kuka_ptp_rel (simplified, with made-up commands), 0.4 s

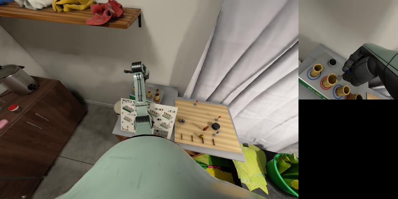R joints -3 35 93 -13 -94 19, 757 27 1030, -1 -1 -100, 94 -35 0, 1, tips 20 45 148, 31 64 150, 8 66 149, -14 52 67. Torso joints 674. Base. Camera 104 28 1648, 60 -6 -80, -7 -100 2

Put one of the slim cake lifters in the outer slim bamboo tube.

PTP_REL {A1 -5.19, A2 2.54, A3 -7.60, A4 -0.39, A5 4.69, A6 2.43}
GRIP(0.0)
